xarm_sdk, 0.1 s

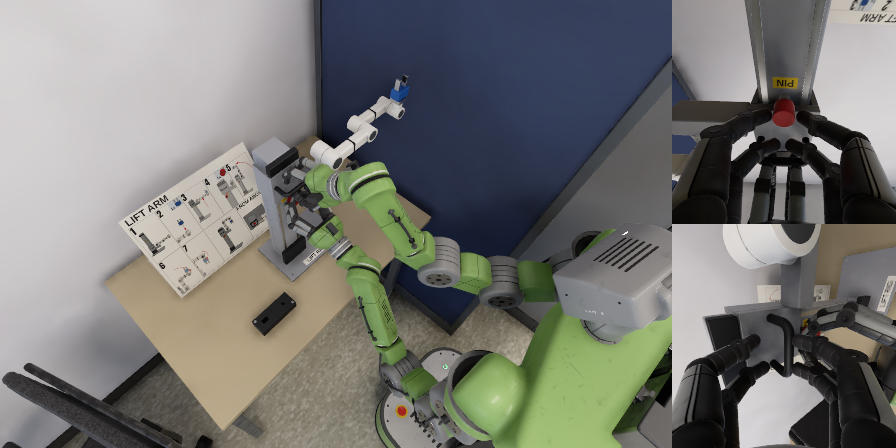R 655 167 1150, 77 13 -63, -62 -9 -78, 34, tips 18 -33 146, 18 17 143, -18 16 142, -18 -26 147. L 667 169 1089, 94 10 34, -10 99 0, 26, tips 18 21 146, 18 -21 146, -18 -11 143, -18 10 142. Base. Camera 165 486 1860, 41 -37 -83, -65 -76 2
right.set_servo_cartesian([654.5, 166.5, 1150.0, -128.7, 0.5, -80.9])
right.set_gripper_position(230)
right.move_thumb(18.3, -33.4, 146.1)
right.move_index(18.4, 16.8, 142.5)
right.move_middle(-18.4, 16.3, 142.3)
right.move_ring(-18.4, -25.6, 146.7)
left.set_servo_cartesian([666.6, 169.4, 1088.5, 0.4, 70.2, 6.3])
left.set_gripper_position(178)
left.move_thumb(18.0, 21.0, 145.8)
left.move_index(18.4, -21.3, 146.1)
left.move_middle(-18.4, -11.2, 142.9)
left.move_ring(-18.4, 9.5, 142.2)
base.move(0.0, 0.0, 0.0)

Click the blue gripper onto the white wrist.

right.set_servo_cartesian([631.3, 160.8, 1156.6, -129.7, 0.8, -80.9])
right.set_gripper_position(4)
right.move_thumb(18.3, -10.4, 140.1)
right.move_index(18.4, -2.2, 136.5)
right.move_middle(-18.4, -1.7, 136.3)
right.move_ring(-18.4, 2.4, 135.7)
left.set_servo_cartesian([666.6, 169.3, 1089.2, 0.3, 70.2, 6.2])
left.set_gripper_position(251)
left.move_thumb(18.0, 26.0, 146.8)
left.move_index(18.4, -26.7, 146.1)
left.move_middle(-18.4, -24.2, 145.9)
left.move_ring(-18.4, 24.6, 146.2)
base.move(-0.3, -0.1, 0.0)
